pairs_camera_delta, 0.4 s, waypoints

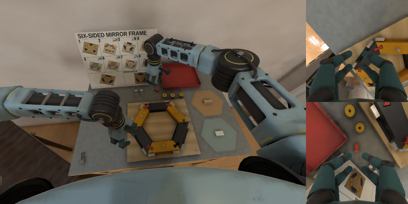R 7 -118 673, 0 53 85, -55 71 -44, 22, tips 19 -19 131, 19 19 131, -19 19 131, -19 -19 131. L -108 140 485, 7 58 81, 41 -76 51, 21, tips 19 19 131, 19 -19 131, -19 -19 131, -19 19 131. Base. Head -5 58. Camera 587, 0 -53 -85

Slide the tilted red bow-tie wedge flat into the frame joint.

R: position x=+0 y=+0 z=+0 grip=+1 thumb thumb_x=+0 thumb_y=+0 thumb_z=+0 index index_x=+0 index_y=+1 index_z=+0 middle middle_x=+0 middle_y=+0 middle_z=+0 ring ring_x=+0 ring_y=+0 ring_z=+0 | L: position x=-169 y=-54 z=-4 rotation rx=+3.0 ry=-2.8 rz=+1.7 thumb thumb_x=+0 thumb_y=+0 thumb_z=+0 index index_x=+0 index_y=+0 index_z=+0 middle middle_x=+0 middle_y=+0 middle_z=+0 ring ring_x=+0 ring_y=+0 ring_z=+0 | base forward=+0 left=+0 turn_left=+0.0
